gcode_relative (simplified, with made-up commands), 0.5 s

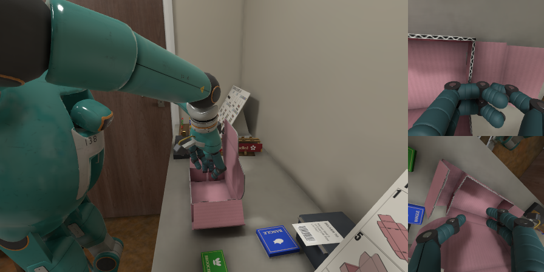R 479 -140 153, 7 36 -93, -57 78 25, 36, tips 0 -27 145, 12 26 146, -12 26 146. L 497 52 27, 1 17 -99, 1 99 17, 0, tips 0 31 129, 12 23 92, -12 23 90. Base. Camera 430 -646 425, 8 94 -33, 100 -9 -2

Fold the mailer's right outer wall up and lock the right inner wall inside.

T1 G91 G1 X18.3 Y-33.2 Z16.2 A0.9 B5.6 C-18.8 S36.0
